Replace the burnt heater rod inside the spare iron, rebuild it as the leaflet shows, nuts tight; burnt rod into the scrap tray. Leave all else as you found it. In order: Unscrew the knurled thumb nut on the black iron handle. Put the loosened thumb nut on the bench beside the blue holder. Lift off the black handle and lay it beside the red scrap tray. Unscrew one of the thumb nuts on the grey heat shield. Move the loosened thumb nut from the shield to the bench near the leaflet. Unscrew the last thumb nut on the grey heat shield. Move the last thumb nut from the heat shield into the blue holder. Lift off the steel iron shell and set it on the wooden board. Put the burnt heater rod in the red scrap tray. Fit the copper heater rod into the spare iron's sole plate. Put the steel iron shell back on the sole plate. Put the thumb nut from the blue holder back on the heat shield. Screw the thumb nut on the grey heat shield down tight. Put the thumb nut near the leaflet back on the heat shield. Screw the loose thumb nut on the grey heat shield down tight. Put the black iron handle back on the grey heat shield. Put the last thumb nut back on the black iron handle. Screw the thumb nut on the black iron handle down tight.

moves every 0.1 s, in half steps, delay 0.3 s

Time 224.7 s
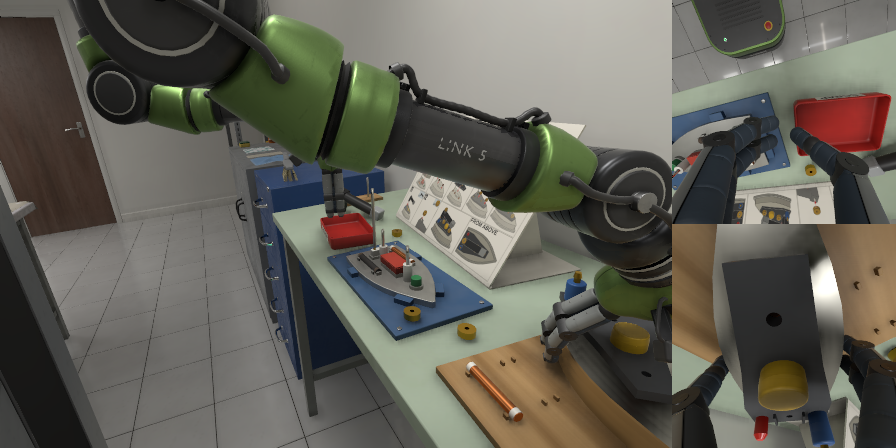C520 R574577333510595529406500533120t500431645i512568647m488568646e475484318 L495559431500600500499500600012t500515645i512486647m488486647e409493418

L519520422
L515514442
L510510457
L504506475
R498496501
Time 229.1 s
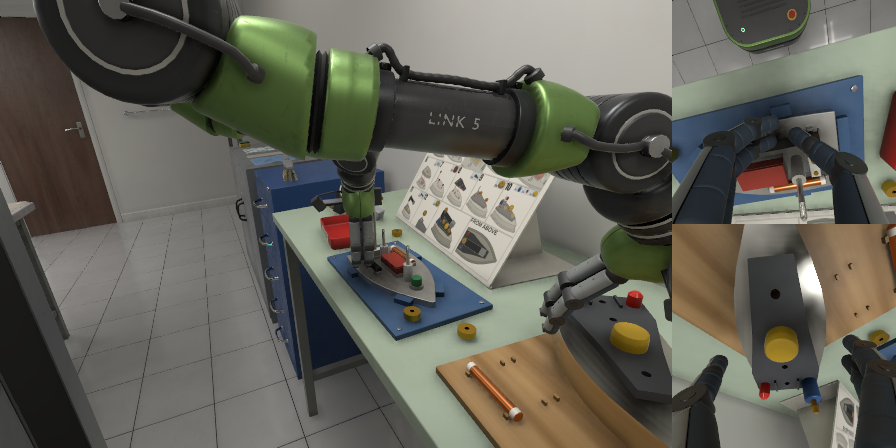C520 R574566333510595529406500533126t500428646i512571647m488571646e470487317 L506574405499600499498501600011t500513645i512486647m488485647e429487409

L514488504t500506502
L511478503m500502499
L498480501t500501500m500501500
Lt500498499
hold
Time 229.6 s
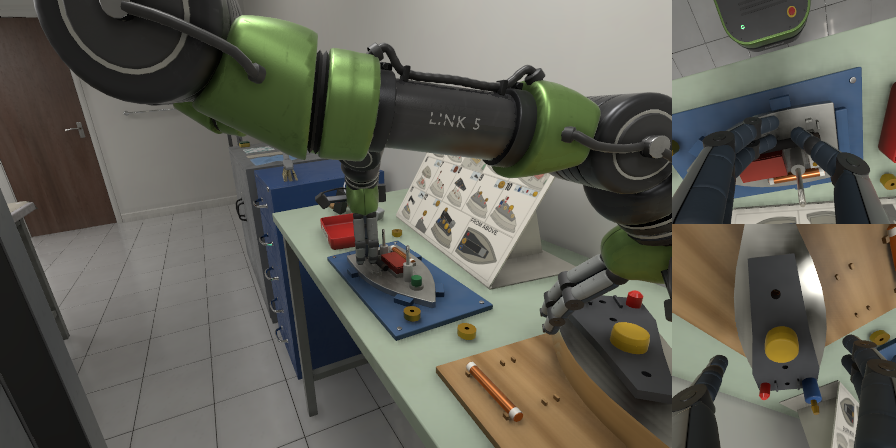C520 R574567333510595529406500533126t500428646i512571647m488571646e470487317 L508573405500600499498501600014t500517646i512486647m488485646e430487409

Lt500498500
hold
hold
hold
hold
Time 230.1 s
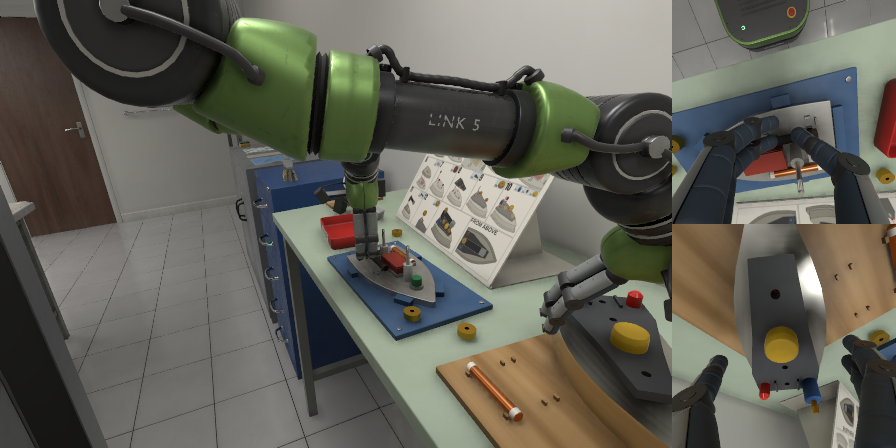C520 R574567333510595529406500533126t500428646i512571647m488571646e469487317 L508571405500600499499501600013t500516645i512486647m488486646e428487409

L500498500
L498498501
hold
L498500501
hold
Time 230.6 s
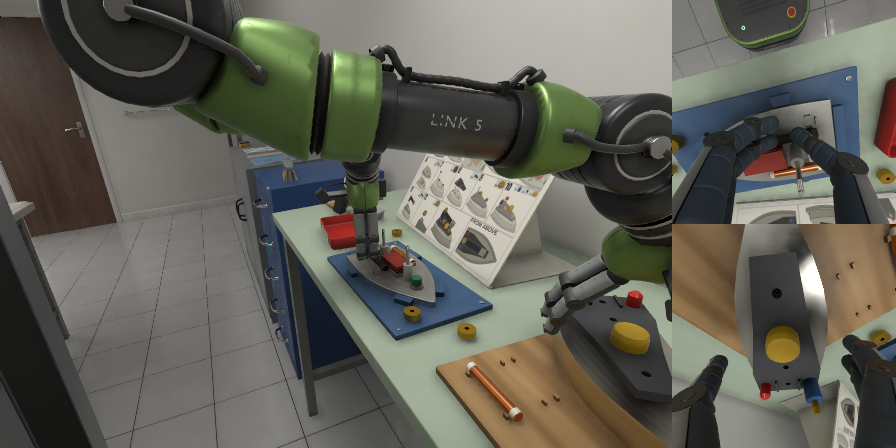C520 R574567333510595529406499533126t500428646i512571647m488571646e470487317 L508571405500600499499501600012t500516646i512486647m488486646e429487409

hold
hold
R497460502500504500500 L502494503504488495500t500508500i500491500m500491500
R491428501498508504500 L507488508511478491500t500516500i500483500m500483500
R470424497495520508500 L509484511513470487500t500524500i500476500m500476500
R444448491491530512500 L509484511513470487500t500527500i500473500m500473500
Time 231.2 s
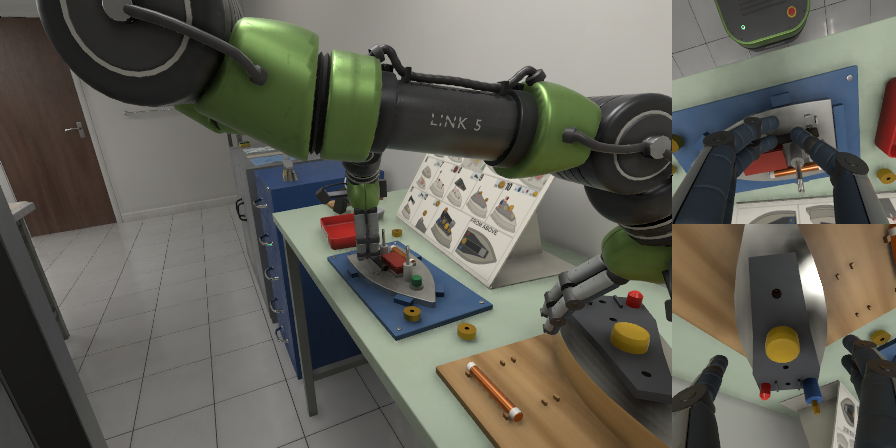C520 R574567333510595529406499533126t500428646i512571647m488571646e470487317 L508571405500600499499501600012t500516646i512486647m488486646e429487409

R421476488490536515500 L507488508510478489500t500527500i500473500m500473500
R409488487489540516500
R401494486488540514500 Lt500510499
R400496484488542514500
R399498483487542513500 Lm500498500
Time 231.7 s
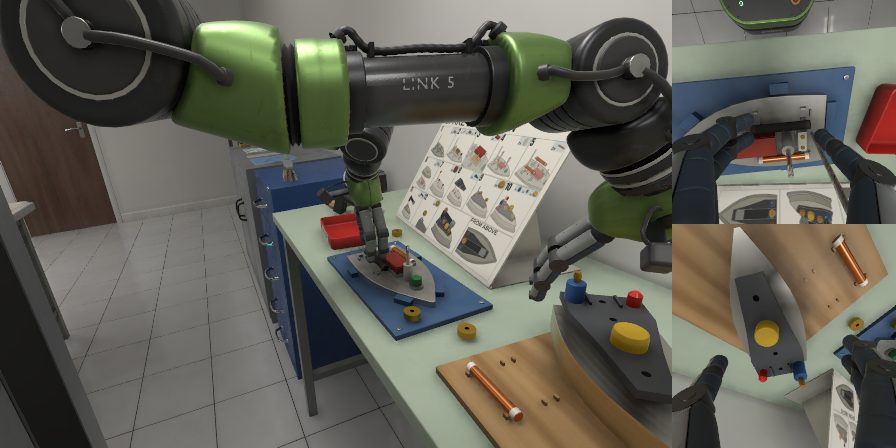C520 R567556332508597524412496547126t500428646i512571647m488571646e461490318 L510569407507599507481494598074t500547646i512455647m488455647e431486408

R400502484487542513500
R408510485487542513500
R421520488487542513500 Li500499500
R442538492486540511500
R462554495486538508500
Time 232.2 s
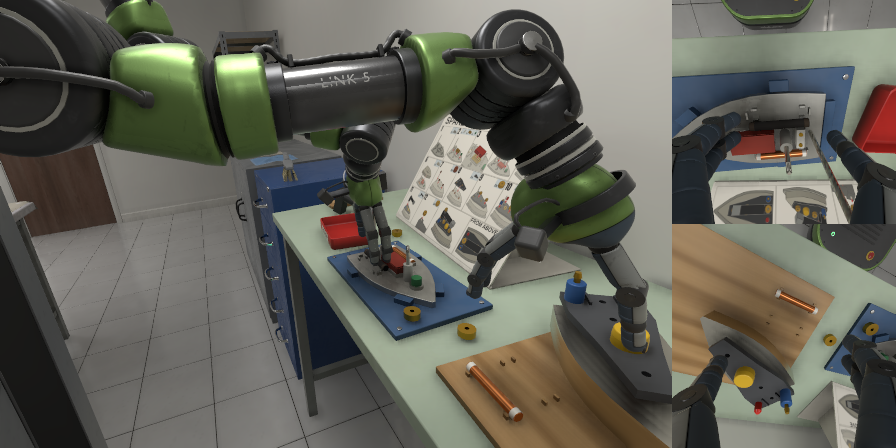C520 R547555328505599514430494571126t500428646i512571647m488571646e447493318 L511569407508599509479493598094t500557645i512445647m488445647e431486408

R480558498488532507500
R491552501491524505500
R497532502495514503500
R497516502
L496498500
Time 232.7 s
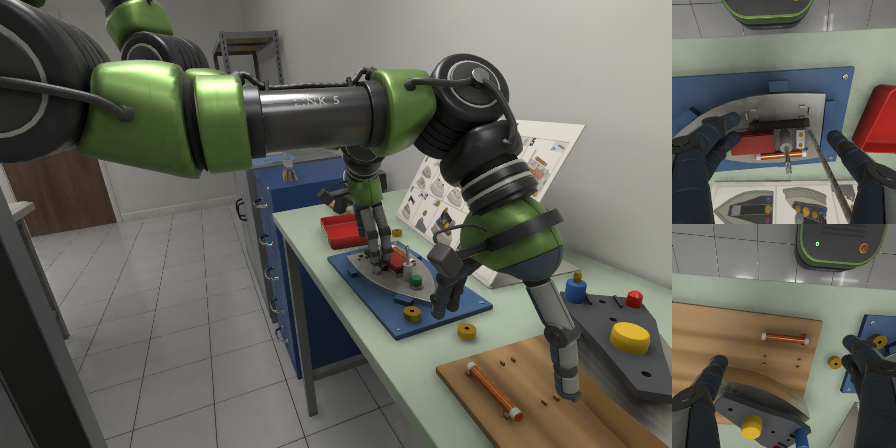C520 R536564326501600504453497588126t500428646i512571647m488571646e444494318 L511569407508599509479493598095t500557645i512445647m488445647e431486408

hold
hold
hold
hold
hold
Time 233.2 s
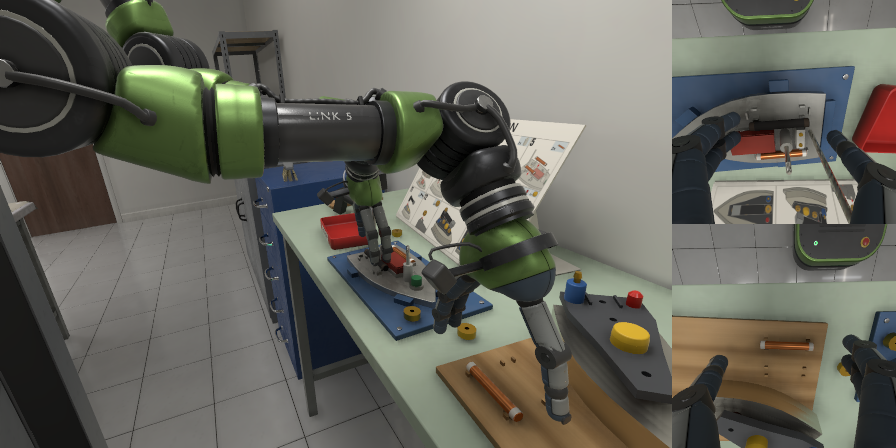C520 R535568326500600502459498591126t500428646i512571647m488571646e447493319 L511568407508599509479493598095t500557645i512445647m488445647e431486408

hold
L496498500
hold
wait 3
Rt500507500i500492500m500491501 L497512499
Rt500511500i500488500m500487501 L497524499498498501500
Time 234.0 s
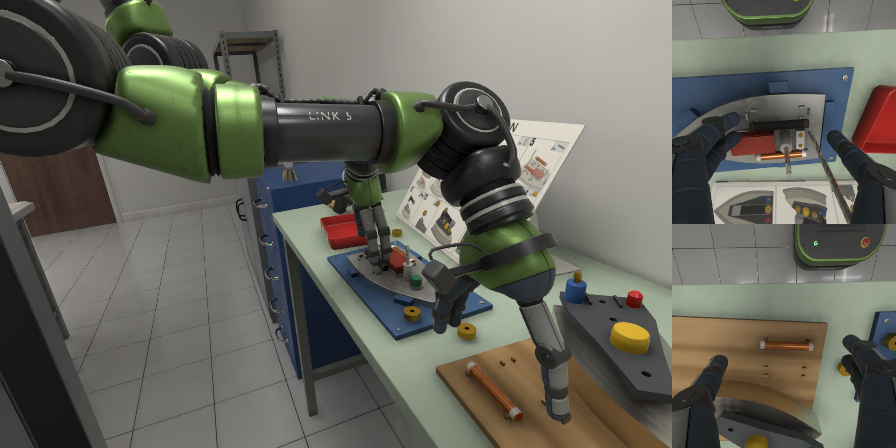C520 R535568326499600502458498591126t500428646i512571647m488571646e447493319 L510568407508599509479493598095t500557645i512445647m488445647e431486408

Rt500511499m500488500 L496532498
Rt500509499i500492499m500496499 L497530499
Rt500506501i500495501m500496501 L497524499
Rt500502500i500498500m500497500 L497516502
Rt500507501i500495501m500493501 L497508502
Rt500518500i500487501m500486501
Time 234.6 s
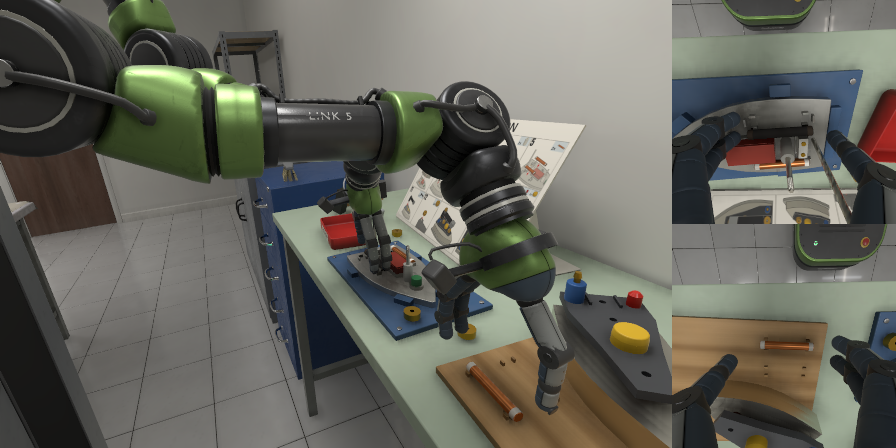C520 R535568326499600502458498591101t500440646i512559647m488558647e447493319 L510573407507599508479493597095t500557645i512445647m488445647e433485407

Rt500503500i500498500m500498500
Rt500494499i500503499m500504499
Rm500507499
Ri500504499
Lt500491500i500508500m500508500
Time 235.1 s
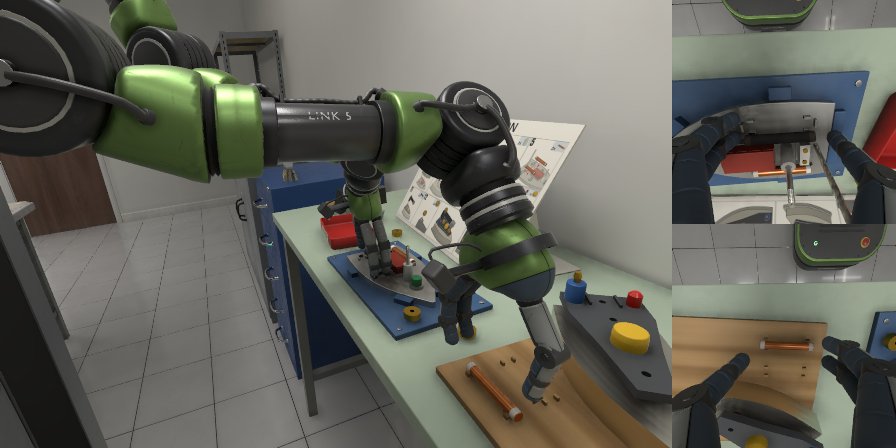C520 R535568326500600502458498591078t500454646i512549648m488549648e447493319 L510575407507599508479494597095t500557645i512444647m488445647e434485407

Lt500488500i500511500m500512500
Lt500488500i500512500m500512500
Lt500489500i500512500m500512500
Lt500499500i500501500m500501500
Lt500496500i500502500m500503500
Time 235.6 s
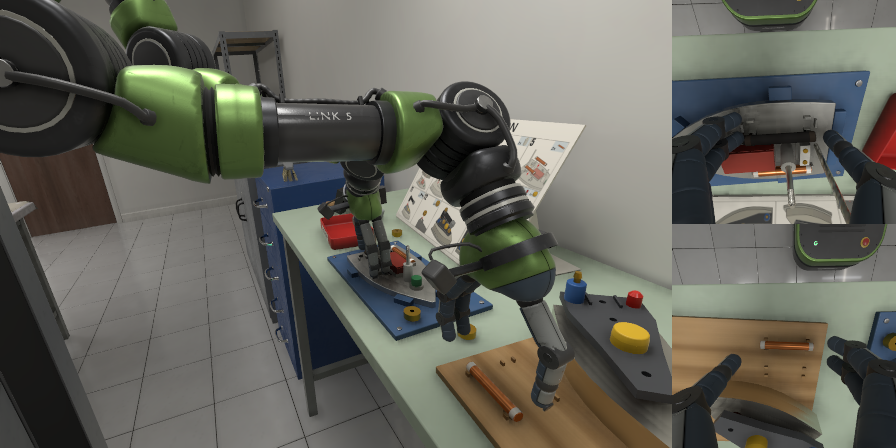C520 R535568326499600502458498591095t500443646i512555647m488555647e447493319 L510575407507599508479494597084t500550645i512449647m488450647e434485407

Lt500492500i500504500m500506500
Lt500490499i500506500m500508500
Li500507500
L497500499t500491499i500508500m500509500
Lm500510500
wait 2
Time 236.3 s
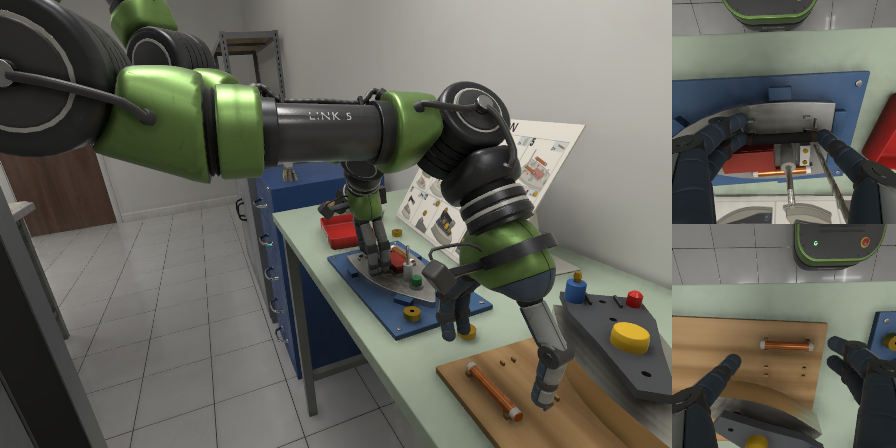C520 R535568326499600502458498591095t500443646i512555647m488555647e447493319 L510575407507599508478494597074t500544645i512453646m488453647e434485407

L497496502
L496490500
L492482498
L487476498
L484466496
L481456495
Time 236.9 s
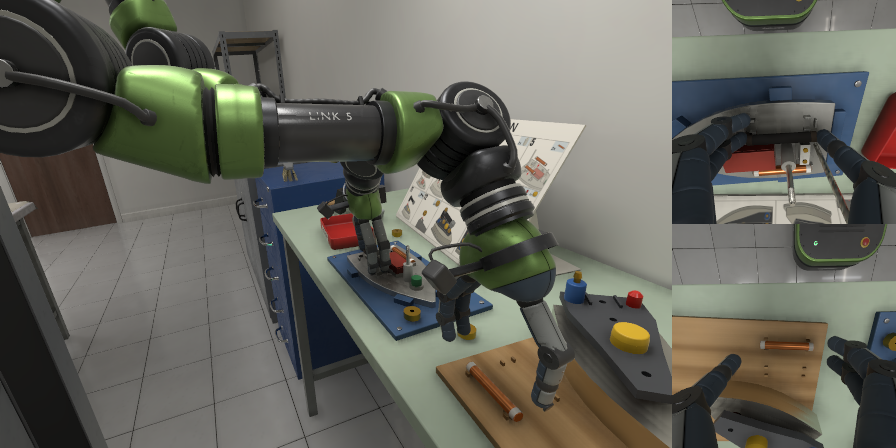C520 R535568326499600502458498591095t500443646i512555647m488555647e447493319 L510574407507599508478494597072t500544645i512457646m488452647e434485407

L470440497500502500500
L457432507498504501500
L444446542498506504500
L438466583496506505500
L449486618496506505500
